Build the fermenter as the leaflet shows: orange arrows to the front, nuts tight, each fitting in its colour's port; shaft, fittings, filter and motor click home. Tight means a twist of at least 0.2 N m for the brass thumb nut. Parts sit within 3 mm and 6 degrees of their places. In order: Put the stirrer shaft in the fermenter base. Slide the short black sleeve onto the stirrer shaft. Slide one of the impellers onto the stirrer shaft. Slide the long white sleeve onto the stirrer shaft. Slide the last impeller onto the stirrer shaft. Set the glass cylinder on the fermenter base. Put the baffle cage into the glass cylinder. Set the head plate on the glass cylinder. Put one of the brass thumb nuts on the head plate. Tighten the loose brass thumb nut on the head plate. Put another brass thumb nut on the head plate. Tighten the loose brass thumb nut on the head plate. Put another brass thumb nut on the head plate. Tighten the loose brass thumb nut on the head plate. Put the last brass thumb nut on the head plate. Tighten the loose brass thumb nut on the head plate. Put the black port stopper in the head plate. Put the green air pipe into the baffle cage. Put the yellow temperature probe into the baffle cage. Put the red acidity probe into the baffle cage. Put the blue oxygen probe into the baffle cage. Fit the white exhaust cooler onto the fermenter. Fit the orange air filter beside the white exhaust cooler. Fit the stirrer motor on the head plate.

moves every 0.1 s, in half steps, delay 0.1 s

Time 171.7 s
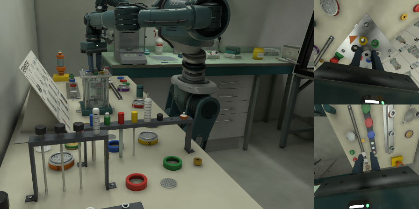C519 R424533641500600500405500468021e476499690 L433565547502600501438502421028e476506486

L501486498
L503490502
L503500502
L503508502
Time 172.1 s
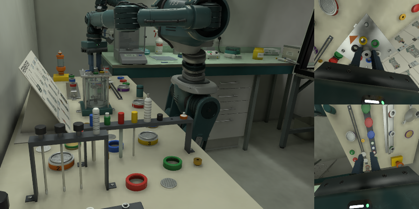C519 R424533641500600500405500468021e476499690 L433565547501600500438500421028e476505487

hold
L503508502
hold
hold
L504496500
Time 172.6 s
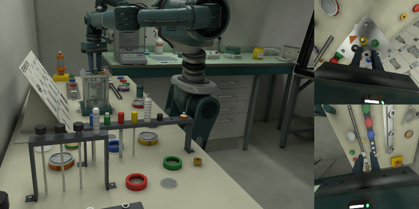C519 R424533641500600500405500468021e476499690 L433565547501600501438502421028e476505487

L504490500
L503496499
L503506499
L503508499
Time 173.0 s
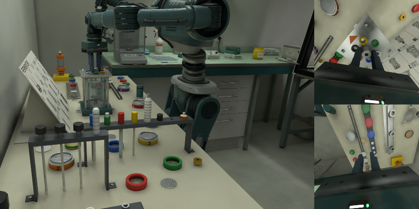C519 R424533641500600500405500468021e476499690 L433565547501600501438501421028e476505486

hold
hold
hold
L503496499
L503488499
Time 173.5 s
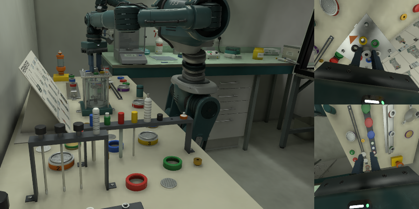C519 R424533641500600500405500468021e476499690 L433565547501600501439501421028e476505486

L498486499
L496490500
L496500500
L497510501
